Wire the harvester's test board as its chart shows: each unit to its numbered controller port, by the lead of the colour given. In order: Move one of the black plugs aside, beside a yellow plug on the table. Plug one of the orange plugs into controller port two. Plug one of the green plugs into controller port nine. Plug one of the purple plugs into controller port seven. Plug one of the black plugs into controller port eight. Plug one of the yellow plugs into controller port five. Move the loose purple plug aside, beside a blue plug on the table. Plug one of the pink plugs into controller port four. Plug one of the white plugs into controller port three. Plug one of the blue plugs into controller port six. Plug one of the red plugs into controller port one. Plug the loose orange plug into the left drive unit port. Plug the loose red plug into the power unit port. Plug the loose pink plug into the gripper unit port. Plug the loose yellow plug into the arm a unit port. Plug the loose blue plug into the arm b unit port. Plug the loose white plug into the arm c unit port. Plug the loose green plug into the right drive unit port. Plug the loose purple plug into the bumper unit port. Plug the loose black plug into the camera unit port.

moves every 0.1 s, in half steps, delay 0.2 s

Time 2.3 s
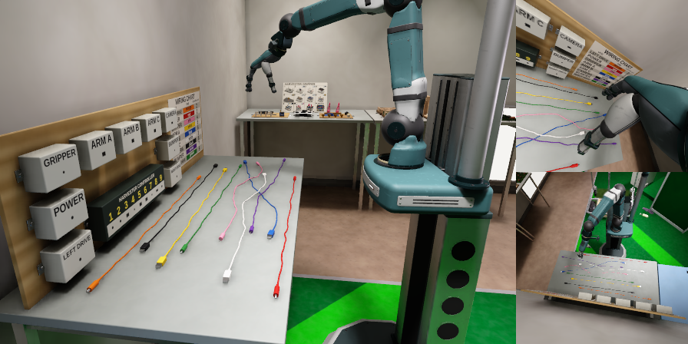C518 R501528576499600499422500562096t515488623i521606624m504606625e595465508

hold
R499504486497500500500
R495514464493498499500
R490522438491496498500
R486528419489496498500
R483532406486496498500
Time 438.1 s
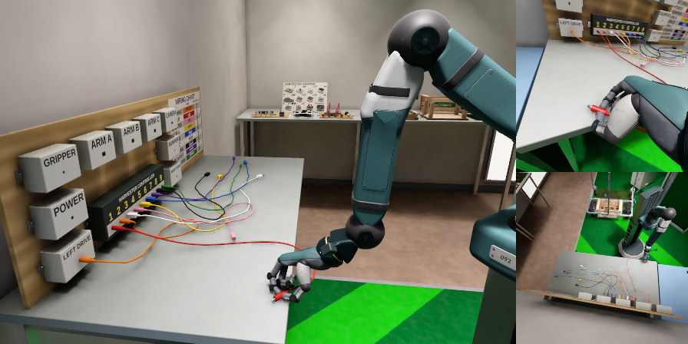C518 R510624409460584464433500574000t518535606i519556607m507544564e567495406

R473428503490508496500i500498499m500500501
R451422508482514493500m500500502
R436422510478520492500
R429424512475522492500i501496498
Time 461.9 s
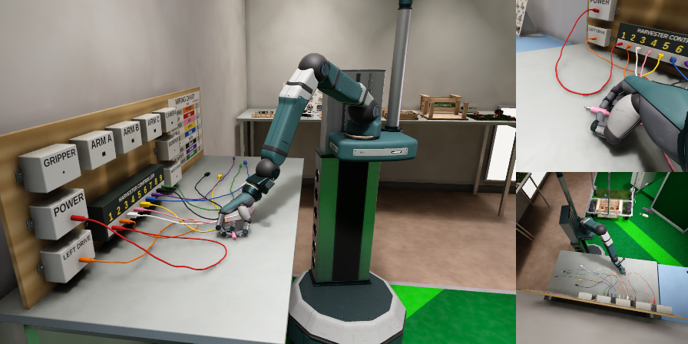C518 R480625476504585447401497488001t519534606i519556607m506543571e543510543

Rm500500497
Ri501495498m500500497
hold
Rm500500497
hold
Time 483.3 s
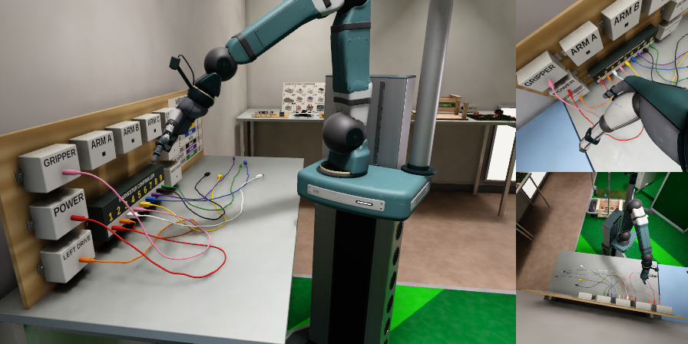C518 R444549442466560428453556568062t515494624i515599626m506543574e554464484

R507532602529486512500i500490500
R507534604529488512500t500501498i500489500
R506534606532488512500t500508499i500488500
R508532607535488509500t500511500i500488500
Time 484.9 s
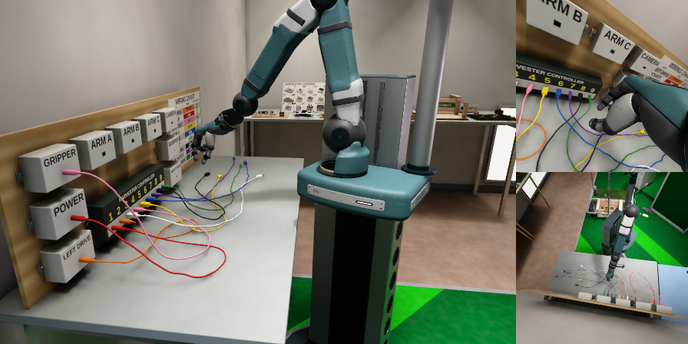C518 R451578525474596493422483560012t515527624i515564626m506544575e542466491

R508532592535488488500m500500501
R509532590535488488500
R508530589535488488500
R508530589533488486500
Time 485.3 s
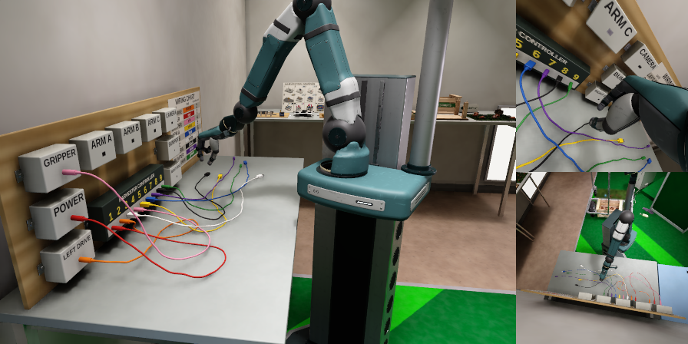C518 R453585545481597516415476547010t516529624i516564625m506544575e533469499

R508532586532488485500
R508532586532488485500
R509532584533488483500
R507530583531488482500
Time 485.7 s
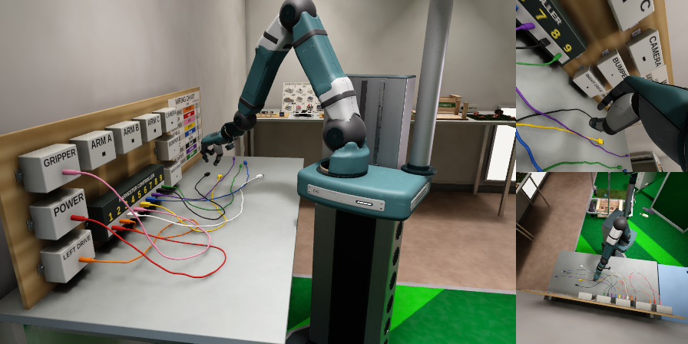C518 R454591564489592537409475533011t516528624i515565626m506544575e525474509

R507530583531488482500
R509532582531488482500
R507532580530490481500
R507532580530490481500
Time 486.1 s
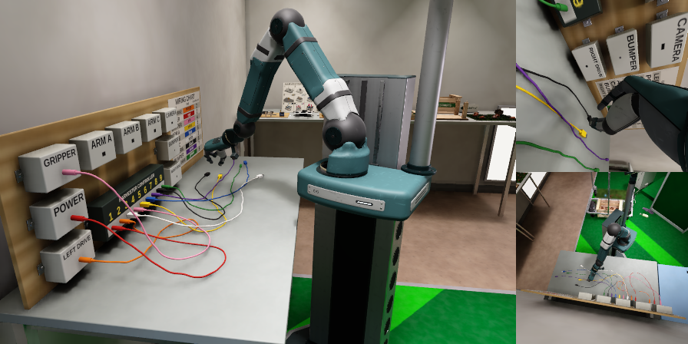C518 R456598582496582557404482520011t516528624i515565626m506544575e519482519

R506540579528490480500
R504548572527490481500
R501552554520492486500
R500548534512496492500
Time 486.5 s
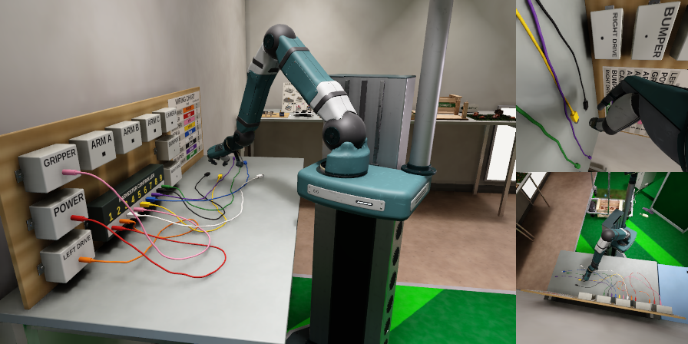C518 R457605600502568573401493509011t516528624i515565626m506544575e515491530

R498528514505498497500
hold
hold
hold
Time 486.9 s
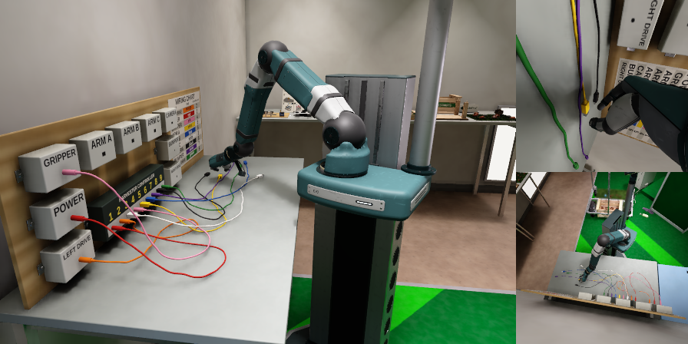C518 R457614609504560580400500504011t516528624i515565626m506544575e511501537

R492518506t500496500i500504500
R485534511
R488534508
R496524502t500499500
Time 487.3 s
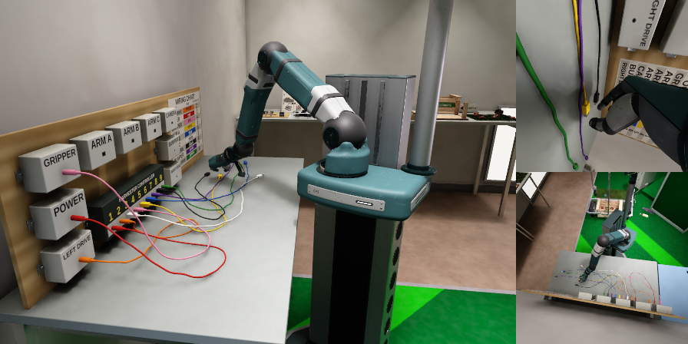C518 R457615609503560580400500504012t515528624i515565626m506544575e510502538

R500512500
hold
hold
Rt500505500i500495500
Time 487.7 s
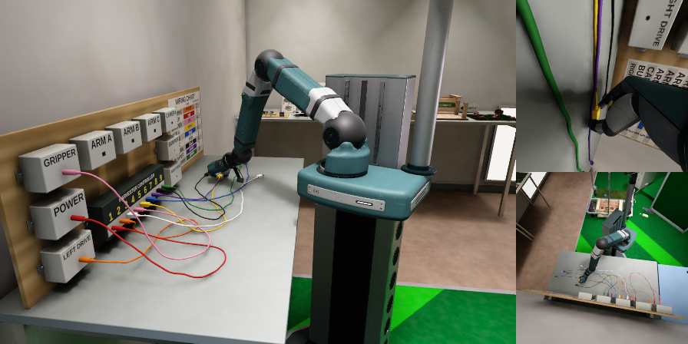C518 R455621610503560580400500504017t515525624i516569626m506544575e508507540

hold
Ri500494500
Rt500504500i500494500
Rt500504500i500494500
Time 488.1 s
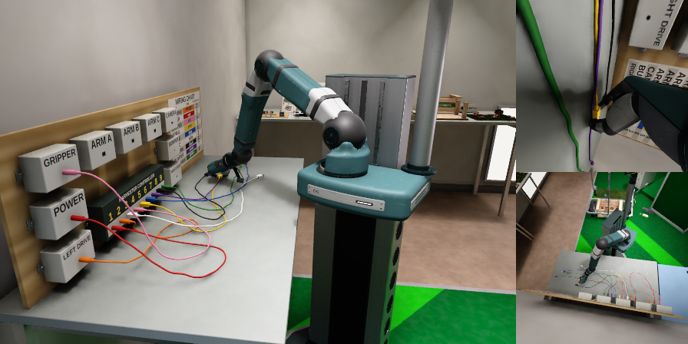C518 R455621610503560580400500504012t515528624i516566626m506544575e508507540

Ri501494500
Rt500504500i500498500
Rt500505500
Rt500506500
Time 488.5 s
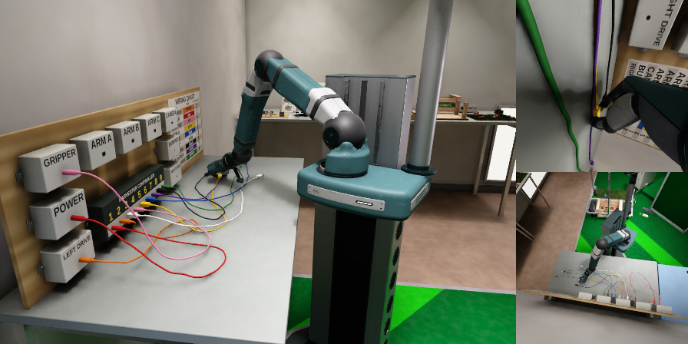C518 R455621610503560580400500504006t515531625i516560626m506544575e508507540

Rt500507499i500499499
Rt500507498i501491498m500500499
Rt501512496i503484496m500500497
Rt501516494i503480493
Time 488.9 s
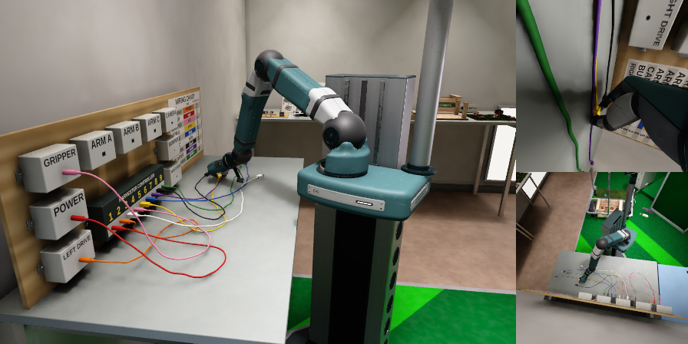C518 R455621610503560580400500504005t515533625i515561626m506544575e508507540

Ri503481493m500500497
Rm500500497
Rm500500497
Rt502517495m500500497
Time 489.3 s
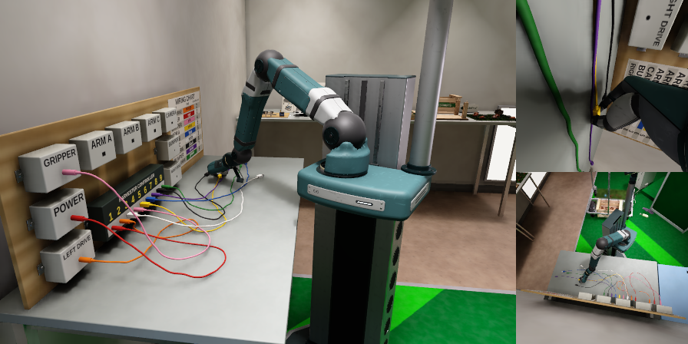C518 R455621610503560580400500504003t515533625i516558626m506544572e508507540

Rm500500497
hold
Rm500500497
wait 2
R500492500m500500497
R498480499
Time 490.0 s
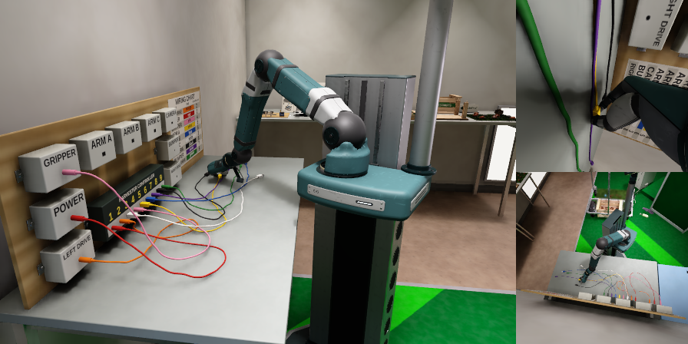C518 R455621610503560580400500504003t515533625i516558626m507544566e508507540

R500462497
R499446492500498500500
R498436469500496500500
R495434445500492500500
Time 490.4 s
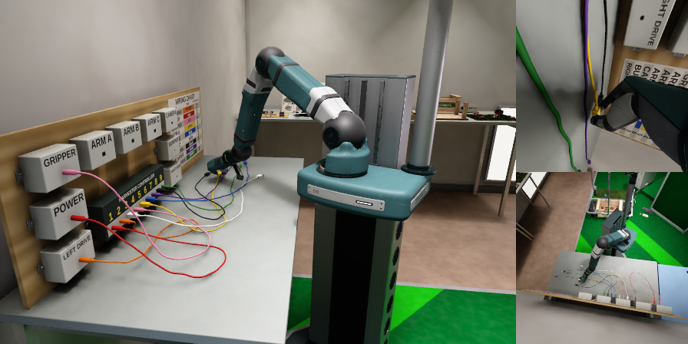C518 R455615610503560580400500504003t515533625i516558626m507544563e510501537

R493442425503488500500
R492452414503486500500
R492456411503486500500
R491456410503484500500
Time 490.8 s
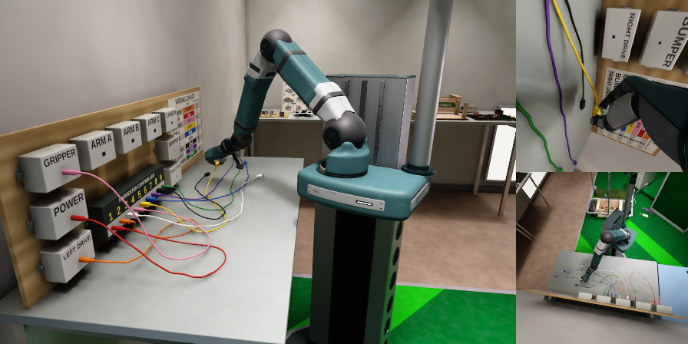C518 R454603599499559581400500498003t515533625i516558626m507544563e513492529

R492458408503484500500
R491458407502484501500
R491456407502482501500
R491456407503482500500
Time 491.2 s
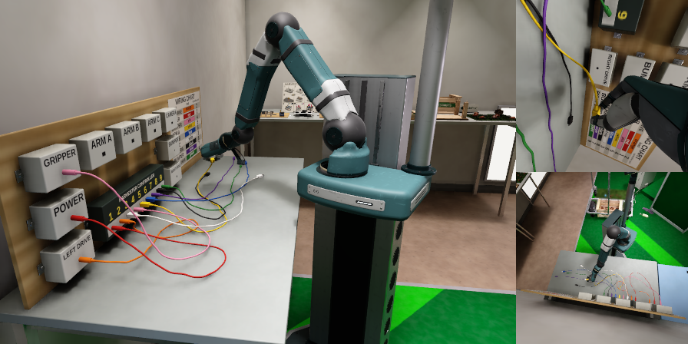C518 R452593580489557581401500487003t515533625i516558626m507544563e517482517

R491456407501482498500
R489458409500480500500
R489458409502480501500
R491460413502480501500
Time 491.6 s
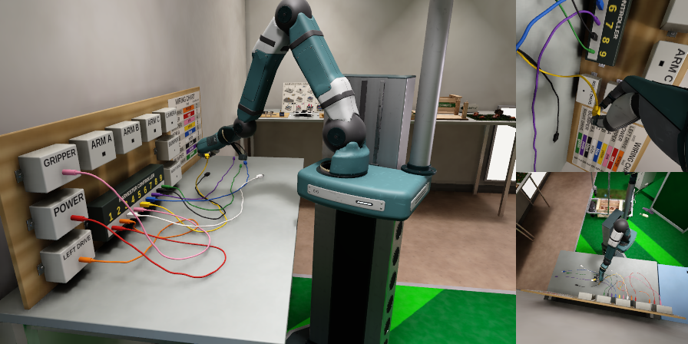C518 R450584560479556580403500474003t515533625i516558626m507544563e524474505

R492466427502484501500
R492474442502486501500
R493486468
R495494488
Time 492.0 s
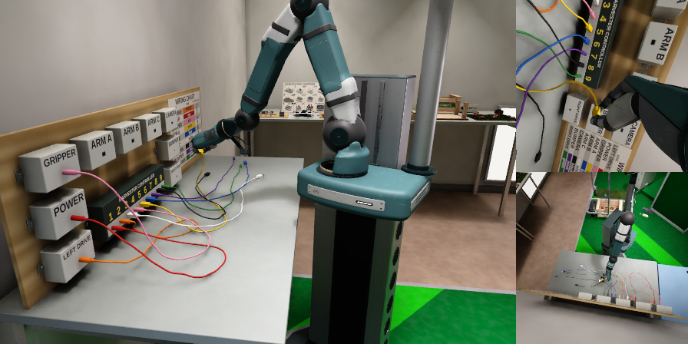C518 R448575543468555577408500462003t515533625i516558626m507544563e533468496

hold
R498500499
hold
hold
